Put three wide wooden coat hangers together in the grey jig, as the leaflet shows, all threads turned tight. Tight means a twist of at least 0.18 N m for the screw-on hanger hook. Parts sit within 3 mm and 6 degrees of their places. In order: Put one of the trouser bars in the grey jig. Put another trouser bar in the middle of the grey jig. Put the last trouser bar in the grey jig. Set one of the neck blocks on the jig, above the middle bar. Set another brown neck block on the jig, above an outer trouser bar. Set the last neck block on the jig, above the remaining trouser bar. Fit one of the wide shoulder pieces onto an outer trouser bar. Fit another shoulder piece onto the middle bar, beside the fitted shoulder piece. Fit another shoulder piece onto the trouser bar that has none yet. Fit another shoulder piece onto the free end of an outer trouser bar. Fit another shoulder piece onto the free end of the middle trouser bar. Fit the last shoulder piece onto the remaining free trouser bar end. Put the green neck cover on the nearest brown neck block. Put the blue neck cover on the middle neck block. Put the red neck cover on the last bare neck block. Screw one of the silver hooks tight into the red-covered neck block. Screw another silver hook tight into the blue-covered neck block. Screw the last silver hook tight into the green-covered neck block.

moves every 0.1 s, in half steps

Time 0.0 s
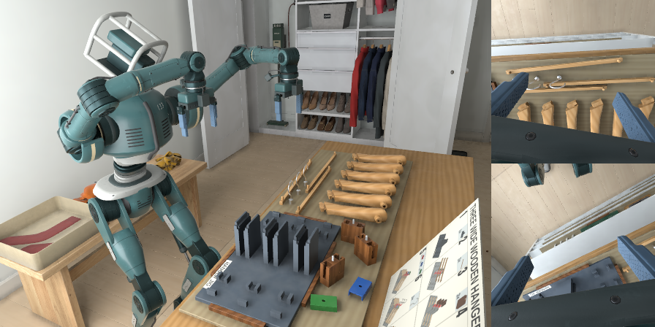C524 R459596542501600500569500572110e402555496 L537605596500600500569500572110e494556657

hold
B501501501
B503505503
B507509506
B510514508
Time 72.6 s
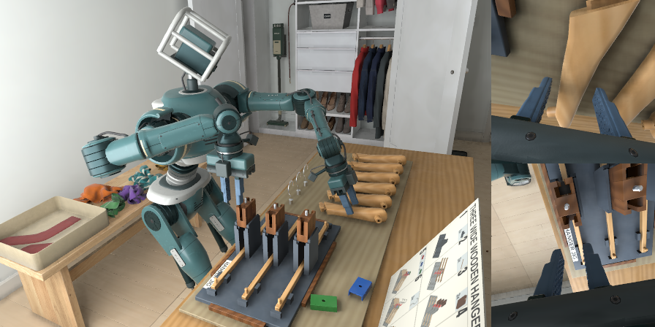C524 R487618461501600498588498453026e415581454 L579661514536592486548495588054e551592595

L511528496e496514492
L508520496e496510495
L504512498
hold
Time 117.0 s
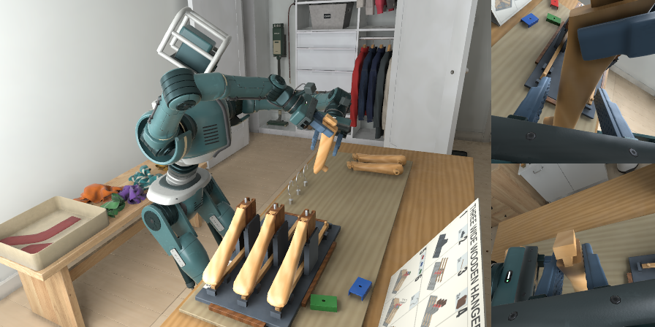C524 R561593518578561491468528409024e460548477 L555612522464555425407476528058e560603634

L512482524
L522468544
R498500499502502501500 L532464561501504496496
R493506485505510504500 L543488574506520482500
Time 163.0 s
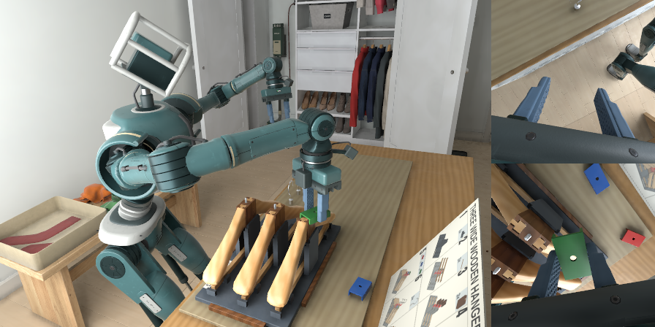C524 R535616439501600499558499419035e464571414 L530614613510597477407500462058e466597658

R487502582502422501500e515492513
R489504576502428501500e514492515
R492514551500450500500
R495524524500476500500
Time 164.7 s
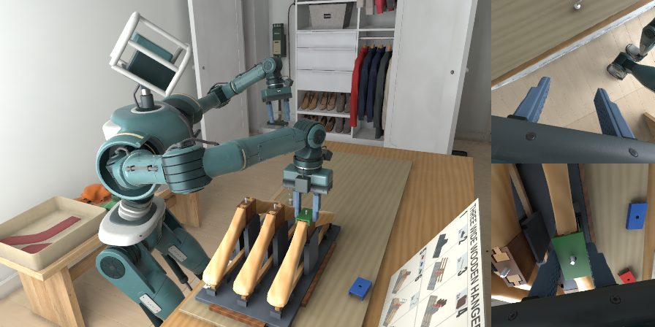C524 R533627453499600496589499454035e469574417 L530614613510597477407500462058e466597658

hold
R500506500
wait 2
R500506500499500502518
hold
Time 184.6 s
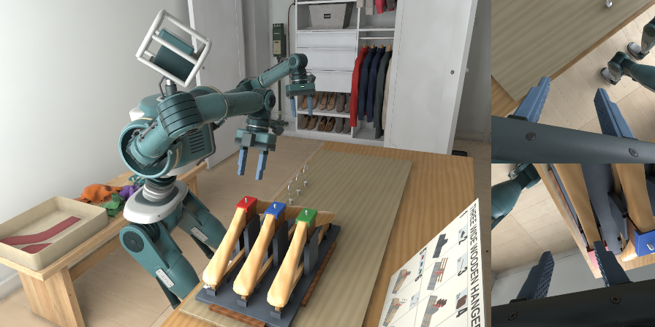C524 R498616493480594471580499440053e463557452 L554614626506597475403500477058e500597682

B508538475
B507537475
B507536476
B507534477
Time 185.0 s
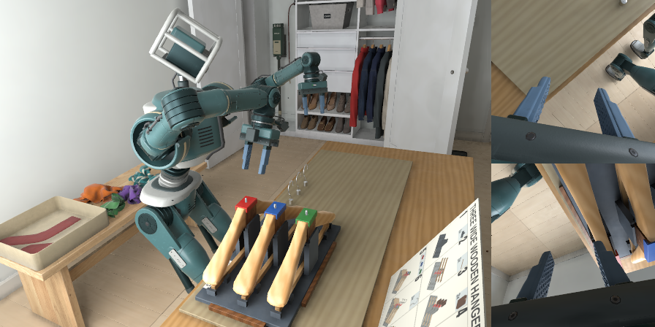C524 R501616504478594473575499434053e463557464 L568614632504597475401500486058e517597691

B506532479
B506529481
B505527482
B504523484
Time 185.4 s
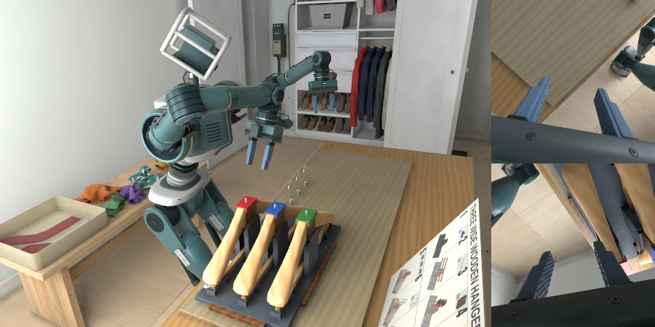C524 R504616511476594474571499429053e463557474 L578614635502597475400500492058e531597697

B503520487
B503516490
B503512492
B502508495
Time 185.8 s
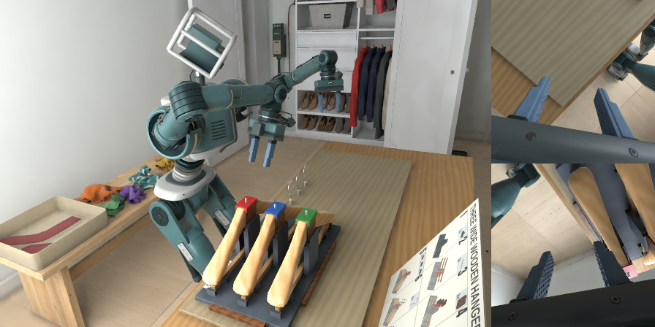C524 R505616515475594475568499427053e463557479 L584614637502597475400500495058e539597700

hold
hold
hold
hold
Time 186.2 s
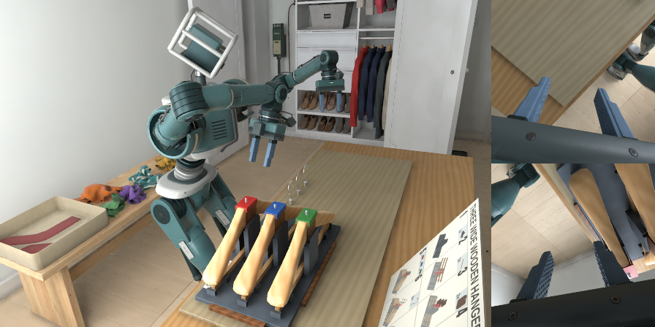C524 R506616516475594475568499427053e463557480 L584614637502597475400500495058e539597701

hold
R510508510504496498473
R522518521506492495500
R543536539513484489500
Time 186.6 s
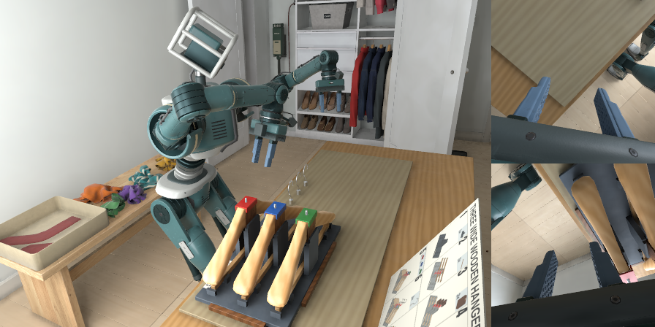C524 R508618518478595477570499429038e465558480 L584614637502597475400500495058e539597701

R561548555518476486500
R573558566522472484500
R578562573526470482500e557534517
R575560573526470482500
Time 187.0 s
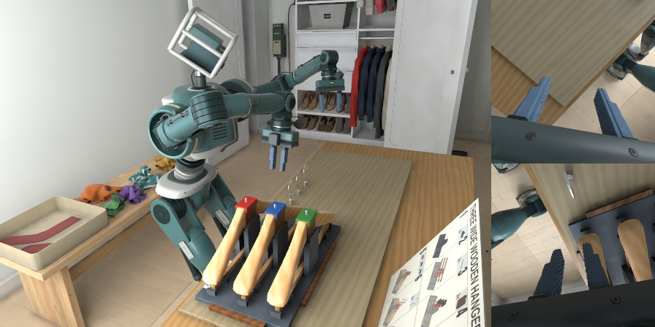C524 R520628529490599486581500441026e477564483 L584614637502597475400500495058e539596701

R567556564522474484500
R545546543514482488500
R522534521508492493500
R507518508
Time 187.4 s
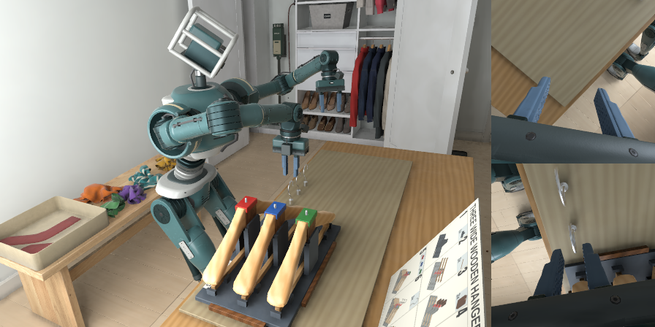C524 R533639541500600499590499456026e484571486 L584614637502597475400500495058e539596701

R502506501
hold
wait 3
R500498500
hold
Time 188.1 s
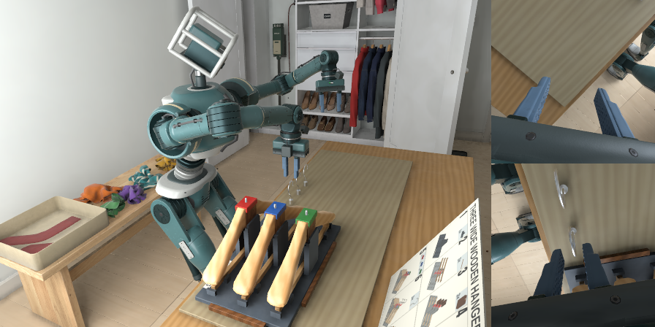C524 R533640541501600499590499456026e484571486 L584614637502597475400500495058e539596701

hold
hold
R498514499
R498530499
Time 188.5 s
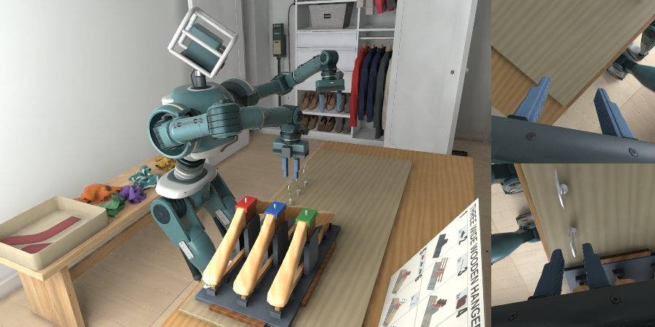C524 R533641541501600499590499456026e484572486 L584614637502597475400500495058e539596701

R498550499
R498564499500502500500
R500564500
R500554500e510520503
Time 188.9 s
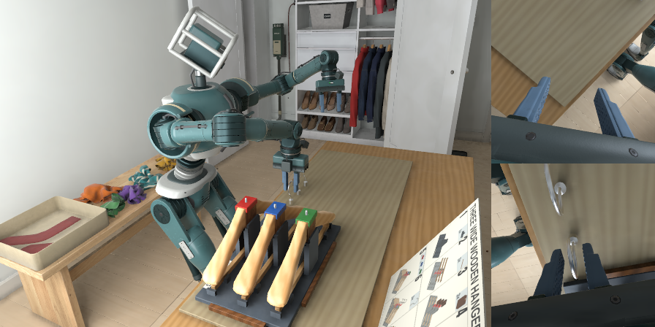C524 R533655541501600499589499455026e487578485 L584614637502597475400500495058e539596701

R500538500
R500526500
R501514498
hold
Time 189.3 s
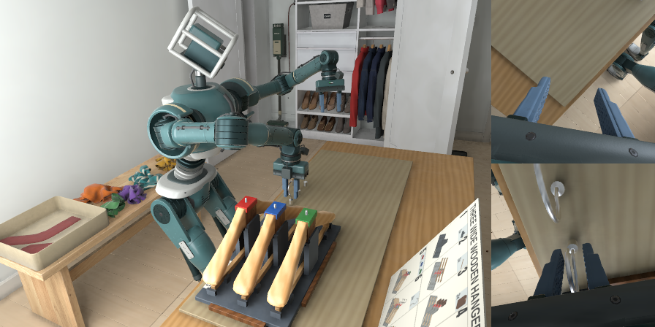C524 R533659541501600499589499455026e488580486 L584614637502597475400500495058e539596701

R500500500
R499500502500500500474
hold
R500500500
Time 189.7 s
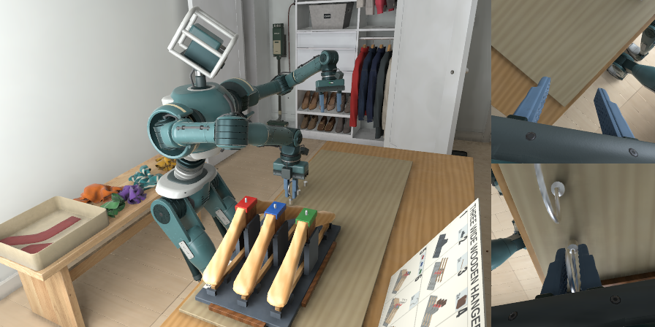C524 R533659541501600499589499455011e488580486 L584614637502597475400500495058e539596701

hold
hold
hold
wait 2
R500486500
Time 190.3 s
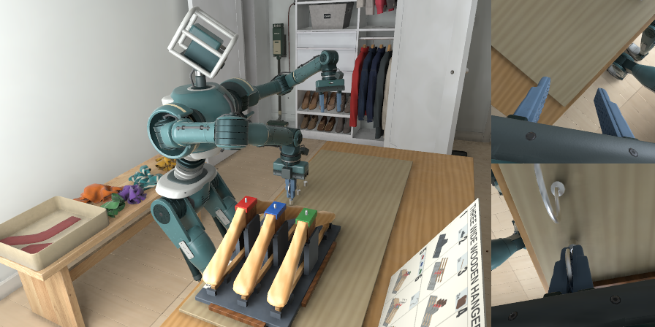C524 R533659541501600499589499455003e488580486 L584614637502597475400500495058e539596701

R498470499
R498452496
R494444488500498500500
R482442467500492500500
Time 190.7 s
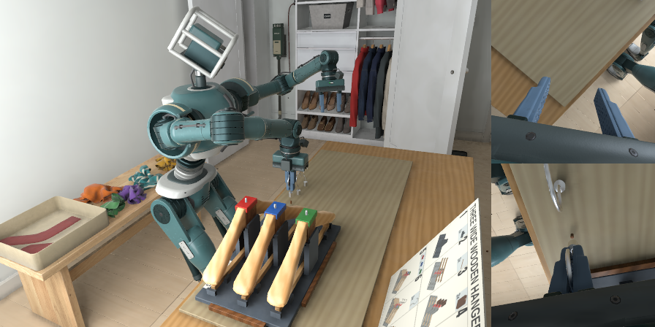C524 R532650540501600499589499455003e485576485 L584614637502597475400500495058e539596701

R468444442500486500500
R458446422500482500500
R451448412500478500500e404484452
R448446409499478502500
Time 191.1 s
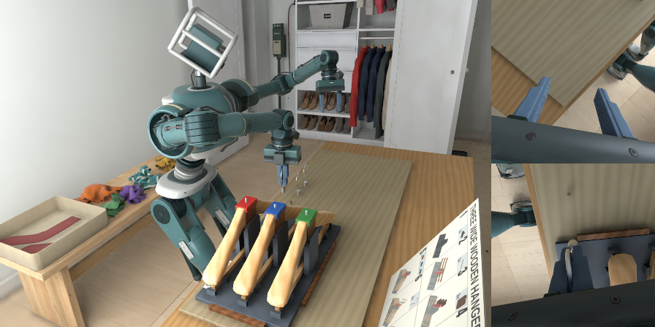C524 R524638524502600500594498467003e468572474 L584614637501597475400500495058e539597701

R448446409499478502500
R450446409500478503500
R452446407499478502500
R449446408499478502500
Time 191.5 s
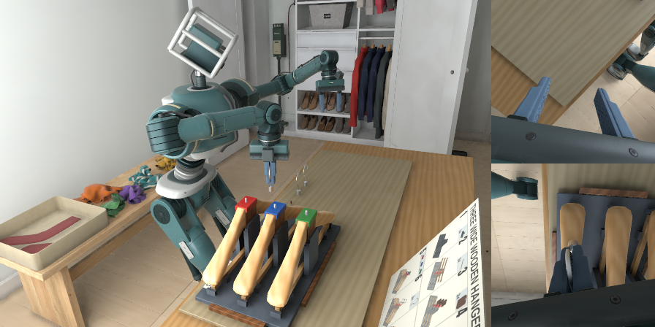C524 R513627504502600500599498483003e447574467 L584614637502597475400500495058e539597701

R449446408499478502500
R450446406499478502500e426512495
R452446407499478502500e436508500
R452450413499480502500
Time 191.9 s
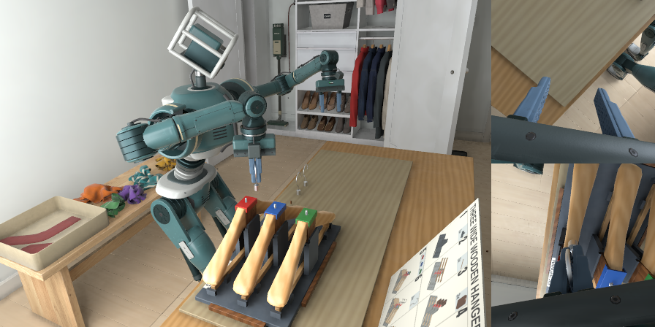C524 R501615485501600500600499500003e430577466 L584614637502597475400500495058e539597701

R458458422499482502500
R474484448499488502500
R489508474497494500500
R496514492
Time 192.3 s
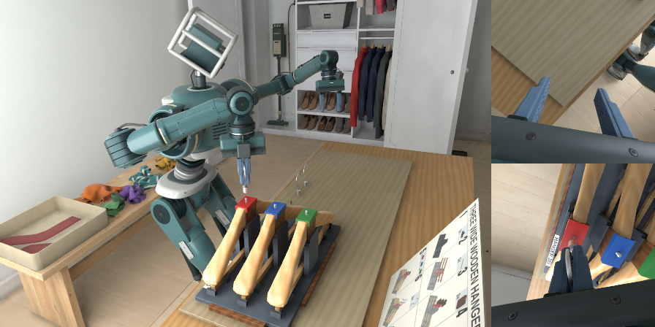C524 R495611473501600499600499509003e424580466 L584614637502597475400500495058e539597701

hold
hold
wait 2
R501504498
R502510497
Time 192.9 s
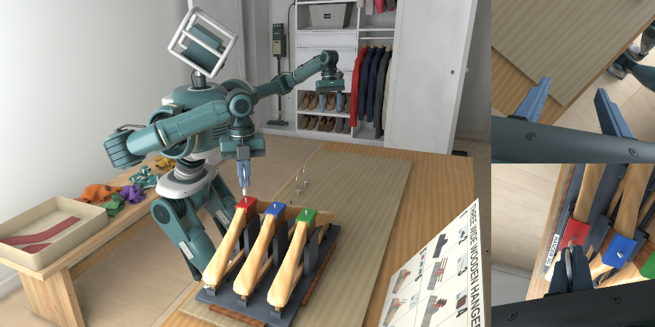C524 R495612473501600499600499509003e424581466 L584614637502597475400500495058e539597701

R502514497
R501516498503500500500
R500516500
R500516500
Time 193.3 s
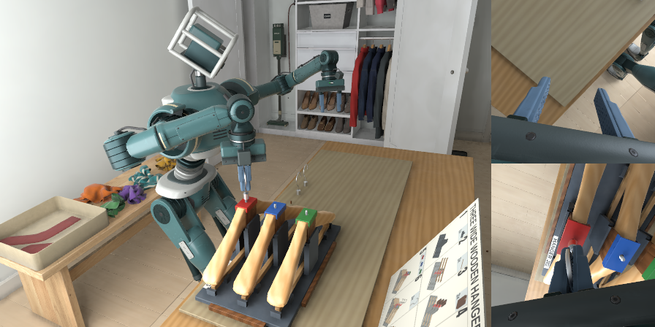C524 R495615472501600500600499509003e423582465 L584614637502597475400500495058e539597701

R500514500
R500510500
R501506498
hold
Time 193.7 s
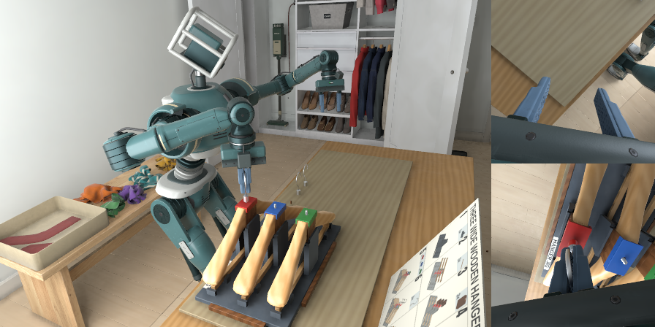C524 R495617473501600500600499509003e423582465 L584614637502597475400500495058e539596701

hold
R501506498500546500500
R501506498500594500500
R501504498500614500500e494498501
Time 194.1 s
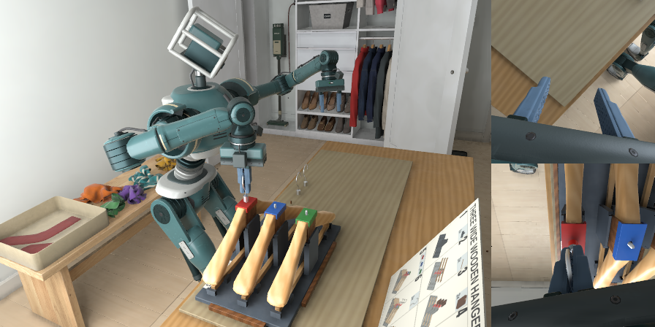C524 R495617473500600499594499466003e423582465 L584614637502597475400500495058e539597701

R498504499498614499500
R498504499498614499500
R498502499500616500500e497498500
R501502498500616500500
